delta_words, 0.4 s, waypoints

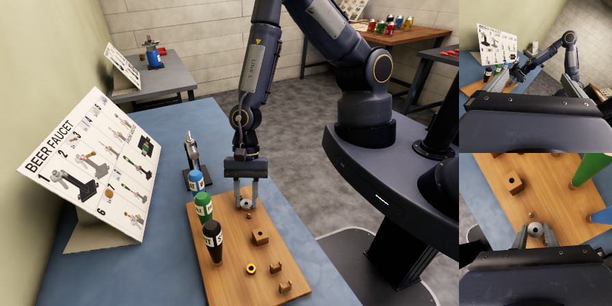R 11 489 439, -4 89 -45, -99 0 11, 33. L 245 128 178, -60 7 80, 70 -44 56, 110. Base. Camera 1320, -4 59 80, 100 7 0

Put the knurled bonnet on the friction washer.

R left 3 up 29 away 4 tipaway 0 close 33 L near 1 tipaway 0 B501500500
